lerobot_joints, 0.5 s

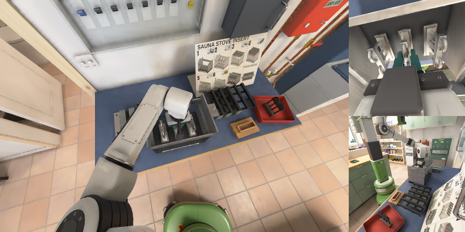R joints -84 65 102 100 -63 -84 -35, 692 187 111, 0 0 -100, 26 -97 0, 21. Torso joints 534. Camera 502 197 651, 41 1 -91, 3 -100 0
{"j1.pos": -84.4, "j2.pos": 65.0, "j3.pos": 102.4, "j4.pos": 100.3, "j5.pos": -62.9, "j6.pos": -83.7, "j7.pos": -35.1, "grip.pos": 23, "t1.pos": 533.6}

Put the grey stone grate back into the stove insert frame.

{"j1.pos": -84.5, "j2.pos": 66.0, "j3.pos": 101.1, "j4.pos": 101.8, "j5.pos": -64.1, "j6.pos": -85.2, "j7.pos": -35.8, "grip.pos": 35, "t1.pos": 533.7}
